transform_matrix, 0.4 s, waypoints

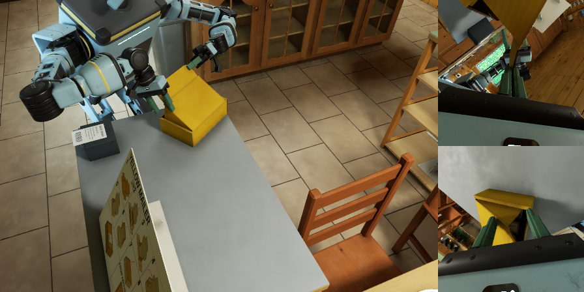R 458 -168 125, 35 12 -93, -88 -30 -37, 58. L 411 35 172, 4 -100 -1, 67 2 74, 2. Base. Camera 1200 -835 946, -41 56 -72, 81 59 -1
right matrix: 0.324 -0.878 0.352 0.458 -0.946 -0.301 0.121 -0.168 0.000 -0.372 -0.928 0.125; gripper: 0.058
left matrix: 0.741 0.670 0.040 0.411 0.035 0.021 -0.999 0.035 -0.670 0.742 -0.009 0.172; gripper: 0.002
base: 0.000 0.000 0.000

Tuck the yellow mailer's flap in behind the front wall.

right matrix: 0.324 -0.879 0.349 0.458 -0.946 -0.302 0.119 -0.168 0.000 -0.369 -0.929 0.124
left matrix: 0.786 0.616 0.039 0.410 0.033 0.021 -0.999 0.035 -0.617 0.787 -0.004 0.169; gripper: 0.000
